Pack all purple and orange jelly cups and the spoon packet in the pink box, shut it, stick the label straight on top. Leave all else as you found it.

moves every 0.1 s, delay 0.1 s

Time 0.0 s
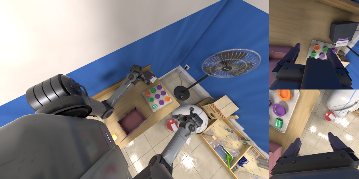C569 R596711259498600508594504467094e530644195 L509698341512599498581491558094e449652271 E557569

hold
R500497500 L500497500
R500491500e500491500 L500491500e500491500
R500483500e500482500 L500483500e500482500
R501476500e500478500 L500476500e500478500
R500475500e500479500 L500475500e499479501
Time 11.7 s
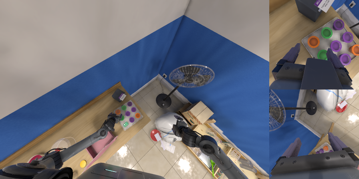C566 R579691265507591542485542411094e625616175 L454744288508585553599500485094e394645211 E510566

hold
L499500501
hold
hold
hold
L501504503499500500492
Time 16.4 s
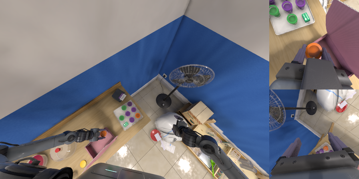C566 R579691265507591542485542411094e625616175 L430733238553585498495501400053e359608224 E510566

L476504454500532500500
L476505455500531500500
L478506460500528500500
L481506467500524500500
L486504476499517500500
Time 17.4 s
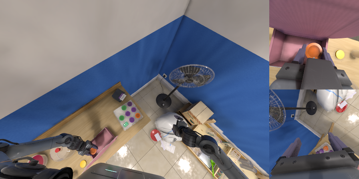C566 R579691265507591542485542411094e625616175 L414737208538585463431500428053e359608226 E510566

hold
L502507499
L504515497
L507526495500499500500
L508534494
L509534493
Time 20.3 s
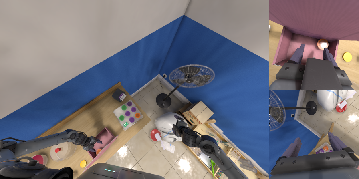C566 R579691265507591542485542411094e625616175 L422739219541585467437500423069e362613226 E510566

L538499551500489500500
L538501551500489500500
L537502551500490500500e519520517
L537502552500490500500
L538502553500489500500
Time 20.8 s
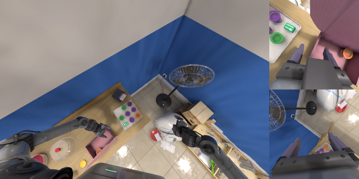C566 R579691265507591542485543411094e625616175 L442739247547585476453500412069e370622233 E510566

L538503551500489500500
L537504550500489500500
L537504551500489500500
L537505550500490500500
L534505547500491500500
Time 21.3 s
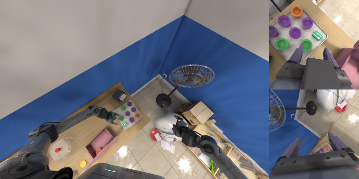C566 R579691265507591542485542411094e625616175 L463741276551585485473500404069e385634244 E510566

L529504540500492500500
L521503528501494500500
L513502517501496500500
L505501507
L501500502
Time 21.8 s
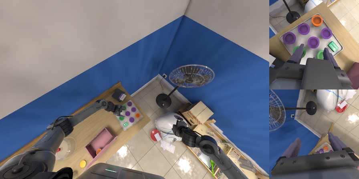C566 R579691265507591542485542411094e625616175 L475743292553584492484500401069e399640252 E510566

hold
hold
hold
L502505499
L506511499500500501500
L511518498
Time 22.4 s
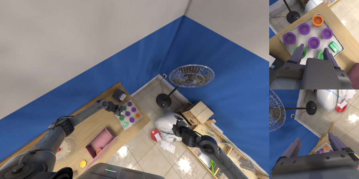C566 R579692265507591542485542411094e625616175 L475745292553585492484500401069e400640252 E510566

L515524498
L515525497
L513522497
L509516499
L506510499
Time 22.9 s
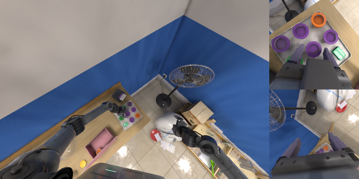C566 R579691265507591542485542411094e625616175 L483757291552585492484500401069e415645255 E510566

L503505500
L501502500
hold
L500500500499500500482
hold
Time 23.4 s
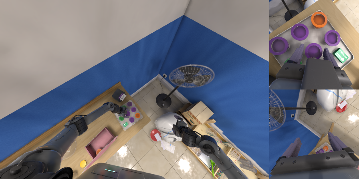C566 R579692265507591542485542411094e625616175 L484759291552585491484500401069e417645255 E510566

hold
hold
hold
hold
hold
hold
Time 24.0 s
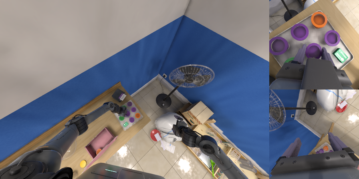C566 R579691265507591542485542411094e625616175 L484759291552585491484499401053e418645256 E510566

L500493500
L499484499
L496474495501501500500
L491467489501503500500
L482467479500506500500
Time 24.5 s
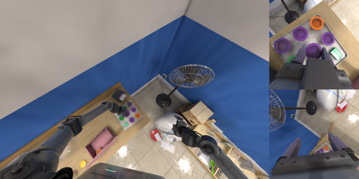C566 R579691265507591542485542411094e625616175 L483750289552585491483500402054e410644253 E510566

L474470469500509500500
L468475460499511500500
L464477455499512499500
L462479454500513499500
L461482454500513500500
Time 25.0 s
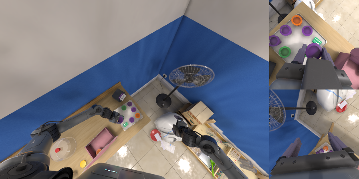C566 R579691265507591542485542411094e625616175 L466735270549585482465500406054e387635245 E510566

L461488454499513500500
L461495453499513500500
L462502453500513499500
L463508453500513499500
L466512457499512500500
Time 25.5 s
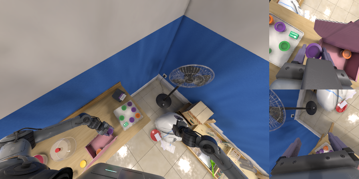C566 R579692265507591542485542411094e625616175 L445732244543585470443501418054e370622236 E510566

L471513464499510500500
L480511475500507500500
L487507484500504500500
L494503493500502501500
hold
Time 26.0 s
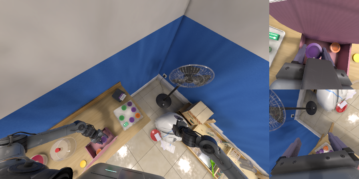C566 R579691265507591542485542411094e625616175 L433737229538585464432500427054e366619232 E510566

hold
hold
hold
L502506499
L504515497500500499500
L507526494
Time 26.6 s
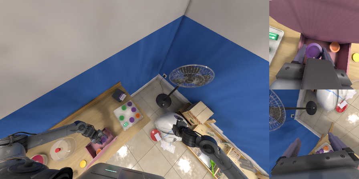C566 R579692265507591542485542411094e625616175 L433738229538585464432500427054e367619232 E510566

L508533493
L508534493
L507530494
L507522495
L508515497
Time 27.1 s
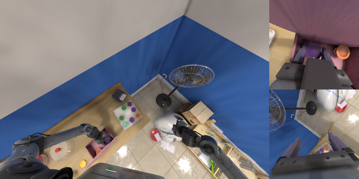C566 R579691265507591542485542411094e625616175 L438756225539585464432500427054e379633230 E510566

L508508499
L507503499500500500508
L504500499
hold
hold
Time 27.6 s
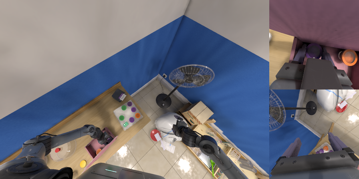C566 R579691265507591542485542411094e625616175 L441759224539585464431500427055e381635230 E510566

hold
hold
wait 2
L498495501
L495487503
L489475507
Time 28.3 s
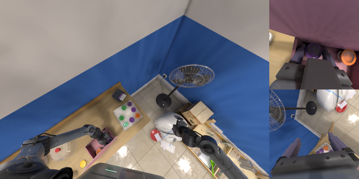C566 R580691265507591542485542411094e625616175 L441757224539585464431500427062e380635230 E510566

L486464512500499500503
L490458519500495501500
L500458526500490502506
L515464533501483502500
L528472538501477502500e494490505
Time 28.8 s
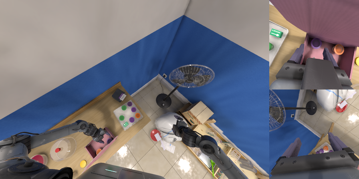C566 R579692265507591542485542411094e625616175 L437737234540586469440499420068e368621232 E510566

L538483539500474503500e503504504
L543494540500474503500
L548505537501473503500
L550512536501473503503
L552517534501473503500
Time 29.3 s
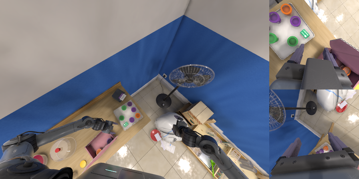C566 R579691265507591542485542411094e625616175 L460732255545589491485498401068e372625233 E510566

L552518533501473503500
L548517528501476503500
L541515524501479503500
L529510518501485503500
L518506510501491502500
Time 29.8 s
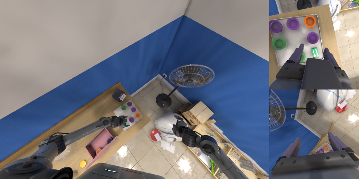C566 R580691265507591542485542411094e625616175 L485741271540591512530499405071e393644231 E510566

L507503505501496501500
L502501501500499500500
hold
hold
hold
L502505501
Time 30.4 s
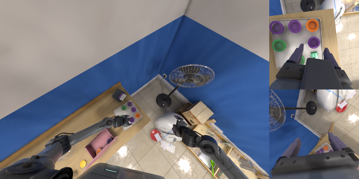C566 R579691265507591542485542411094e625616175 L488742273538591514535500406071e399647230 E510566

L504511502
L508519503500499500500
L510525503
L511526503
L510523504
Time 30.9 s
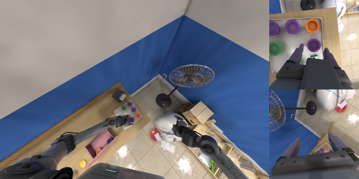C566 R579691265507591542485542411094e625616175 L491750275538591515536500407071e405649231 E510566

L507517504
L504511501
L501506500
hold
hold
